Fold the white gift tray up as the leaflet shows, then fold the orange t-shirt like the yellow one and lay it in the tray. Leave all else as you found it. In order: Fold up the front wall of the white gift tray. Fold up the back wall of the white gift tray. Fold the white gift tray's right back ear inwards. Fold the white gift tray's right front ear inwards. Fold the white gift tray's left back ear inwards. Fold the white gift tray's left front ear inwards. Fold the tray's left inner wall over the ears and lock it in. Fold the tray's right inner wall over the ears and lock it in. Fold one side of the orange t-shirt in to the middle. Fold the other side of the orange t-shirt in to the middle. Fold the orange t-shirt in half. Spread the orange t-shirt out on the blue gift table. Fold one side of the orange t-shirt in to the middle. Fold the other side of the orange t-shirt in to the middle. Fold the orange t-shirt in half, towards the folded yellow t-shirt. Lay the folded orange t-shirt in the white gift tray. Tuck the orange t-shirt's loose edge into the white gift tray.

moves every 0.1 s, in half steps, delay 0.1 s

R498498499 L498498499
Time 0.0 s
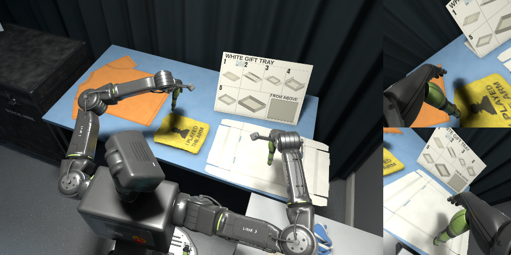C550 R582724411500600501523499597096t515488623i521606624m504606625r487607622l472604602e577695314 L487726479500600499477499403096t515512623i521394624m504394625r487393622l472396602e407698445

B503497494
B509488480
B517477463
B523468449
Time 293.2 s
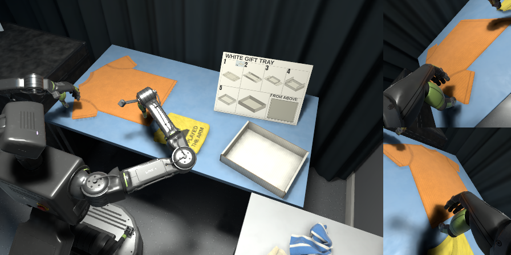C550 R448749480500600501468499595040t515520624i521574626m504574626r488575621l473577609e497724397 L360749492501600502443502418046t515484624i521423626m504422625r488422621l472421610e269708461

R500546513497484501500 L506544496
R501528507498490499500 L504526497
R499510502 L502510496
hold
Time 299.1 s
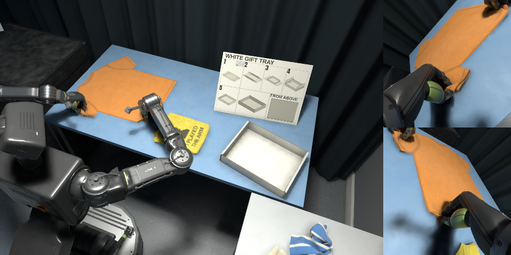C550 R447766488500600500459500591000t515537626i522552626m504552626r488555621l473555609e493733402 L364767497500600501443501418003t514464625i521445625m504447625r488442621l472445609e274714466

Rt502519493i499491496m501495497r500492500l500494500 L500506500t501494500i500505500m500505500r500504500l500505500
R501508498t503533486i498484493m501492495 L500506500t500493500i500506499m500506500r500504500l500504500
R501506498t505543478i497479489m501488493r500496500 Lt501490497m500503498r500508500
Ri497478490m501488494 L498506499t503475490i498513495m501507496
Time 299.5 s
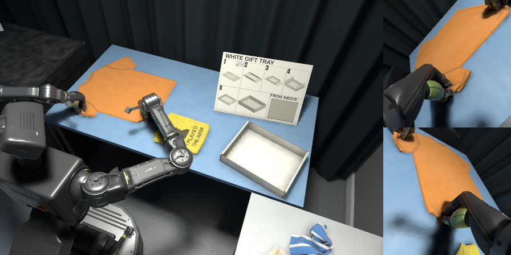C550 R447766488500600500459500591000t515539625i523551626m504551626r488547622l473549609e493733402 L365766497500600501443501418000t514463626i522448626m503450627r488447621l472451609e274714467

R500506500 Lt505461482i497520491m502511494
Lt506458478i497522489m502513493
Rt506539479
Lm500513493
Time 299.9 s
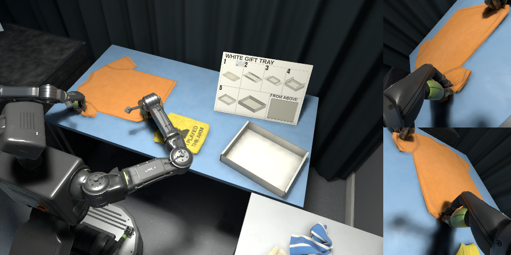C550 R447766488500600500459500591000t514541625i521552626m507551626r488547622l473549609e493733402 L365766497500600501443501418000t514460625i522449626m503449626r488453621l472451609e274714467

Lt506460479
hold
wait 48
R501500498497502501500 L500490500497496501500
R500492500496506500500 L499478502495494502500
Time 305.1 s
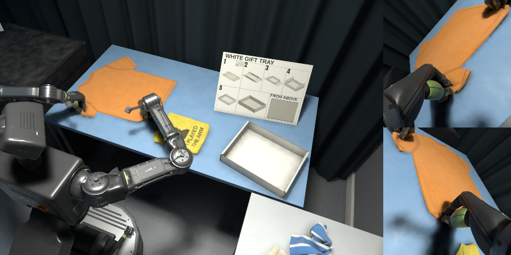C550 R447766488500600500459500591000t514541625i521552626m507551626r488547622l473549609e493733402 L364766497500600500444500417000t514459625i522448626m502449626r488453621l472451609e274714467

R499488502495510497500 L502468505495496502500
R499486502496512498500 L504466506496496503500
R502486501496510498500 L503464508497496501500
R501486503496510498500 L504466511497496501500
